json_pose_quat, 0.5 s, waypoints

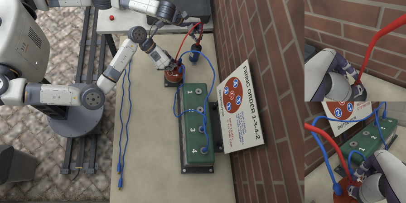R 738 -16 170, 58 22 -78, 35 -94 0, 0, tips 15 35 124, 16 57 125, 6 44 72, -10 40 64, -21 39 58. L 864 120 170, 40 -47 -79, -76 -65 0, 1, tips 15 -34 124, 16 -57 125, 7 -43 71, -10 -40 63, -21 -39 57. Base. Camera 666 -543 1031, -3 36 -93, 100 0 -3
{"right": {"position": [0.738, -0.016, 0.170], "rotation": [0.060, -0.928, -0.169, -0.326], "gripper": 0.000, "thumb": [0.015, 0.035, 0.124], "index": [0.016, 0.057, 0.125], "middle": [0.006, 0.044, 0.072], "ring": [-0.010, 0.040, 0.064], "little": [-0.021, 0.039, 0.058]}, "left": {"position": [0.864, 0.120, 0.170], "rotation": [0.136, 0.860, -0.396, 0.293], "gripper": 0.001, "thumb": [0.015, -0.034, 0.124], "index": [0.016, -0.057, 0.125], "middle": [0.007, -0.043, 0.071], "ring": [-0.010, -0.040, 0.063], "little": [-0.021, -0.039, 0.057]}, "base": [0.000, 0.000, 0.000]}

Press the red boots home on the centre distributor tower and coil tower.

{"right": {"position": [0.742, -0.015, 0.158], "thumb": [0.017, 0.053, 0.117], "index": [0.019, 0.039, 0.118], "middle": [0.006, 0.044, 0.067], "ring": [-0.010, 0.040, 0.060], "little": [-0.021, 0.040, 0.053]}, "left": {"position": [0.865, 0.122, 0.156], "rotation": [0.140, 0.858, -0.394, 0.298], "gripper": 0.000, "thumb": [0.018, -0.061, 0.112], "index": [0.022, -0.029, 0.111], "middle": [0.007, -0.043, 0.066], "ring": [-0.010, -0.040, 0.058], "little": [-0.021, -0.040, 0.053]}, "base": [0.000, 0.001, 0.000]}
